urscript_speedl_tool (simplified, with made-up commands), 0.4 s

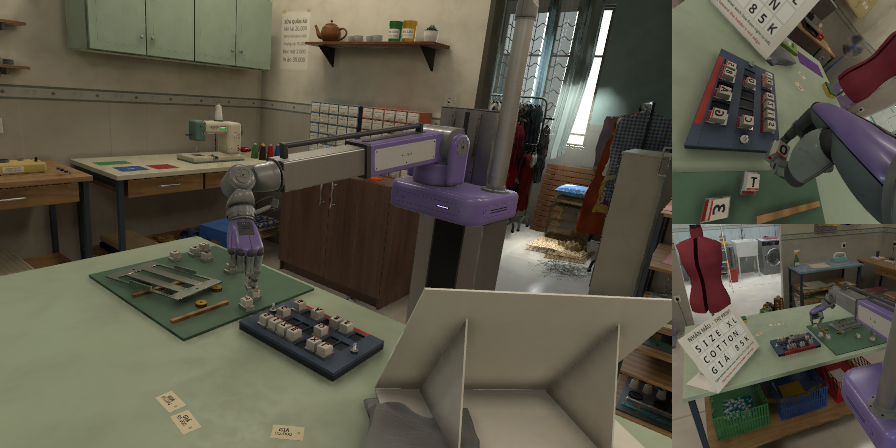R -157 419 975, 0 100 1, 36 0 -93, 4, tips 15 30 121, 16 65 122, 7 33 75, -8 29 70, -17 31 61. Base. Camera 518, 2 27 96, 100 -8 0

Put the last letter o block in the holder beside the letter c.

speedl(in_tool([0.111, 0.088, 0.002, 0.00, -0.01, 1.44]), a=5)
rq_move(255)
set_thumb([0.000, 0.000, 0.000])
set_index([0.000, 0.000, 0.000])
set_middle([0.000, 0.000, 0.000])
set_ring([0.000, 0.000, 0.000])
set_little([0.000, 0.000, 0.000])
set_base([0.000, 0.000, 0.000])
